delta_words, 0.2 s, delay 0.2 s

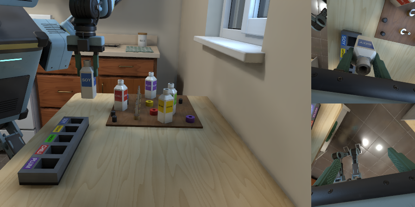R -540 112 454, 0 100 0, -60 0 -80, 110. L -223 175 813, 0 100 1, 100 0 2, 43. Base. Camera 1153, 1 32 95, 100 -4 0

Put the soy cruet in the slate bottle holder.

R right 0 L left 38 down 62 near 35 ccw 2 tipleft 1 close 14 B500500500
